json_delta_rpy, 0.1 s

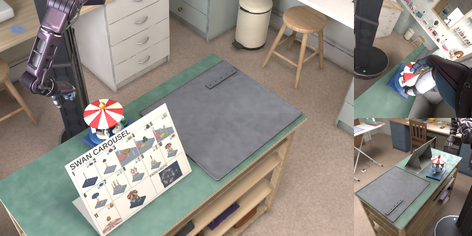R -39 -508 1067, 1 1 -100, 71 71 1, 40, tips 12 13 105, 20 66 105, 5 66 105, -8 34 56, -18 33 50. Base. Camera 237 -1662 2197, 8 67 -74, 99 -11 0

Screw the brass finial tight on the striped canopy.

{"arm": {"position": {"x": -4.7, "y": -0.8, "z": -0.9}, "rotation": {"roll": -0.2, "pitch": 0.1, "yaw": -0.1}, "grip": 0.50}}
